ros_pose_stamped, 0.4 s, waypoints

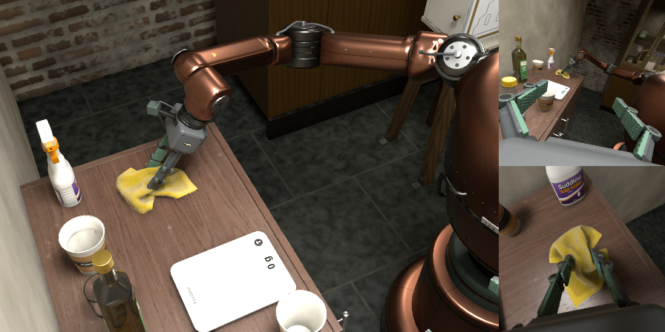R 802 -411 840, 53 -13 -84, -23 -97 0, 45. L 514 242 1062, 19 -97 -14, -98 -19 -1, 138. Camera 977 507 1886, -27 -60 -75, -90 43 -1
right_pose: {position: {x: 0.8025, y: -0.4108, z: 0.8401}, orientation: {x: 0.953, y: -0.112, z: 0.280, w: 0.035}}
right_gripper: {position: 0.0448}
left_pose: {position: {x: 0.5140, y: 0.2420, z: 1.0616}, orientation: {x: 0.580, y: -0.482, z: 0.509, w: 0.416}}
left_gripper: {position: 0.1380}

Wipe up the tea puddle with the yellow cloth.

right_pose: {position: {x: 0.7988, y: -0.4105, z: 0.8638}, orientation: {x: 0.953, y: -0.114, z: 0.279, w: 0.036}}
right_gripper: {position: 0.0645}
left_pose: {position: {x: 0.5137, y: 0.2419, z: 1.0619}, orientation: {x: 0.580, y: -0.482, z: 0.509, w: 0.416}}
